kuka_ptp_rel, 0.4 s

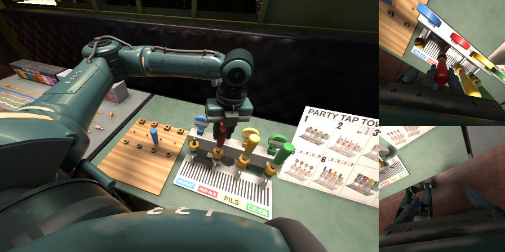R joints 9 111 13 121 -61 97 -147, 309 -368 384, 0 0 -100, 0 -100 0, 110. L joints 91 37 -88 111 92 -92 107, 414 120 238, 0 0 -100, 55 -83 0, 29. Torso joints 434. Base. Head 32 45. Camera 99 43 584, 60 37 -71, 52 -85 0

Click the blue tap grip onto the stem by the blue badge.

L: GRIP(43.7)
